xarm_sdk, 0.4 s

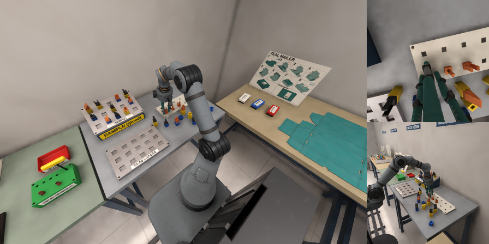R 584 -193 36, 15 0 -99, 50 -86 8, 37. Base. Camera 0 119 652, 51 -42 -75, -64 -77 0
arm.set_servo_cartesian([584.2, -192.6, 35.6, 175.5, -7.5, 30.8])
arm.set_gripper_position(245)
base.move(0.0, 0.0, 0.0)

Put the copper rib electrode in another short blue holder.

arm.set_servo_cartesian([585.0, -192.7, 33.0, 175.5, -7.6, 30.8])
arm.set_gripper_position(125)
